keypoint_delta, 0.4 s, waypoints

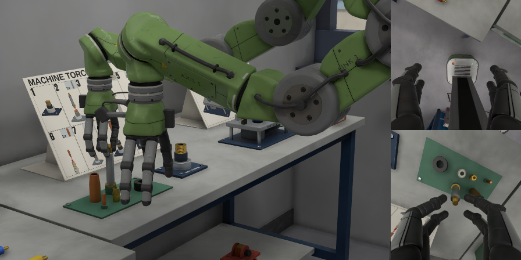R -231 444 1543, 0 100 0, -19 0 -98, 31, tips 18 -24 146, 18 23 146, -18 23 146, -18 -23 146. L -86 376 1088, 0 100 0, 21 0 98, 126, tips 18 74 147, 18 -74 147, -18 -74 147, -18 74 147. Base. Camera 1363, 0 25 97, 100 1 0

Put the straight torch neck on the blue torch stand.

R500513500499500505498500497t500499501i500500501m500500501r500500501 L500500500500500500500500500 B500500500
